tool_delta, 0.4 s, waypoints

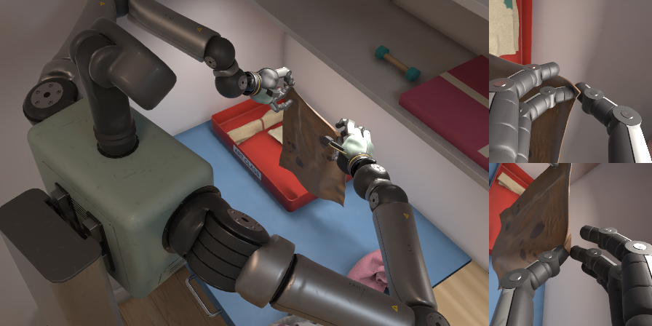R 247 958 996, -10 34 94, 47 -81 34, 0, tips 0 -11 145, 23 19 146, 0 6 145, -23 20 146. L 120 956 1185, 63 52 57, 39 -85 35, 0, tips 0 12 145, 23 -21 147, 0 -3 139, -23 -32 147. Base. Camera 1349, 0 73 69, 100 -1 0

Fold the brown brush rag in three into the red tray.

R500500500500500500499t500504499i500500500m500493497r500500500 L500500500t500495498i500500500m500507496r500499501 B500500500
